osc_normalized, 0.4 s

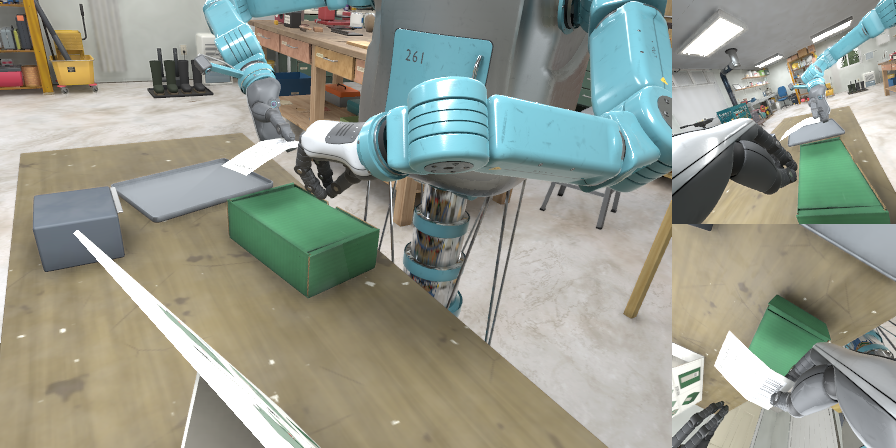R 413 -69 177, 28 96 -2, -19 4 -98, 0, tips 16 41 124, 18 51 126, 6 45 63. L 493 90 173, -34 -41 -84, -30 90 -32, 0, tips 15 -41 124, 22 -51 125, 4 -50 125. Base. Camera 898 458 404, -67 -58 -46, -68 73 6

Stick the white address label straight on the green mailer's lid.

[-0.134, 0.128, -0.065, -0.024, -0.011, 0.034, 1.00, 0.000, 0.000, 0.000, 0.000, 0.000, 0.000, 0.000, 0.000, 0.000, 0.041, -0.067, -0.017, -0.041, 0.019, -0.150, 1.00, 0.000, 0.000, 0.000, 0.000, 0.000, 0.000, 0.000, 0.000, 0.000, 0.000, 0.000, 0.000]
